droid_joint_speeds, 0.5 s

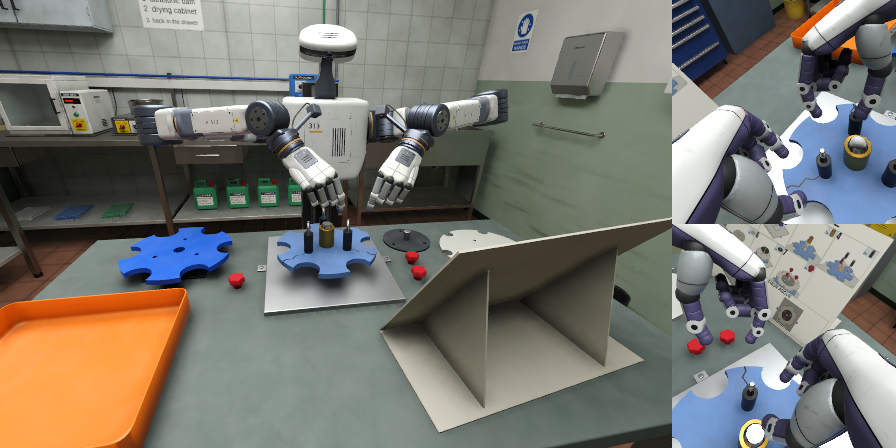R joints 98 45 -87 106 93 -54 40, 539 -55 168, -18 33 -93, 87 50 0, 23, tips 15 21 124, 15 73 125, 6 44 74, -10 40 66, -21 39 60. L joints 110 43 -103 105 100 -45 40, 539 43 167, -19 -32 -93, -87 50 0, 23, tips 15 -20 124, 15 -73 125, 6 -44 74, -10 -40 66, -21 -39 59. Torso joints 620. Base. Camera 1155 -159 420, -88 17 -44, 17 98 3

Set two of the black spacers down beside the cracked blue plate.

[0.00, 0.00, 0.00, 0.00, 0.00, 0.00, 0.00, 0.76, 0.000, 0.000, 0.000, 0.000, 0.000, 0.000, 0.000, 0.000, 0.000, 0.000, 0.000, 0.000, 0.000, 0.000, 0.000, 0.00, 0.00, 0.00, 0.00, 0.00, 0.00, 0.00, 0.76, 0.000, 0.000, 0.000, 0.000, 0.000, 0.000, 0.000, 0.000, 0.000, 0.000, 0.000, 0.000, 0.000, 0.000, 0.000, 0.000, 0.000, -0.108, 0.000]
